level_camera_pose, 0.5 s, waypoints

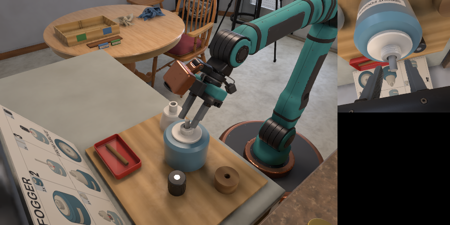R 54 469 541, -48 80 -36, 60 -1 -80, 40. Camera 635, 0 63 77, 100 1 0
R514617385452580464560499420040

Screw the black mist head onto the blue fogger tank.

R509615370469591475571505430070
